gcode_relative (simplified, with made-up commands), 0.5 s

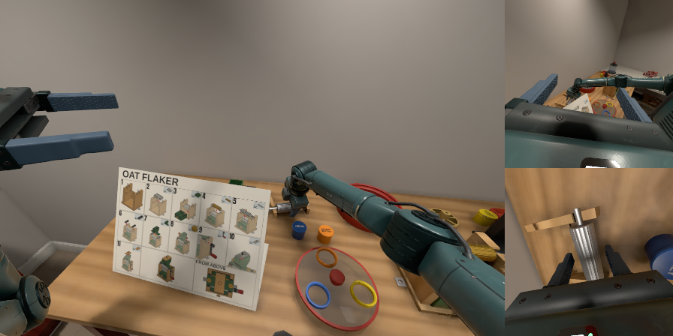R 659 -59 909, 29 9 -95, -91 -27 -30, 58. L 328 232 1353, 55 -83 -7, -83 -54 -12, 110. Base. Camera 117 12 1436, 82 11 -56, 14 -99 0

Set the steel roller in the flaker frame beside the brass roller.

T1 G91 G1 X0.1 Y-0.2 Z-0.5 A0.0 B0.0 C0.0 S14.2
